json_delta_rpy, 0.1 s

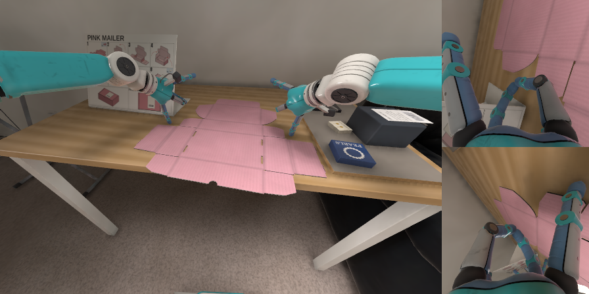R 630 -181 819, 74 27 -62, -44 88 -15, 0, tips 0 -7 120, 93 0 112, 0 2 118, -92 0 112. L 687 161 816, 61 -51 -61, -71 -69 -14, 0, tips 0 8 120, 95 0 109, 0 -2 118, -95 0 109. Base. Head 2 40. Camera 162 3 1035, 77 3 -64, 4 -100 0

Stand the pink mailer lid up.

{"left": {"rotation": {"roll": 0.0, "pitch": 0.0, "yaw": -0.2}, "grip": 0.04, "thumb": {"thumb_x": 0.0, "thumb_y": 8.0, "thumb_z": 5.1}, "index": {"index_x": 1.4, "index_y": 0.0, "index_z": -1.6}, "middle": {"middle_x": 0.0, "middle_y": -10.9, "middle_z": 8.2}, "ring": {"ring_x": -1.6, "ring_y": 0.0, "ring_z": -1.8}}}
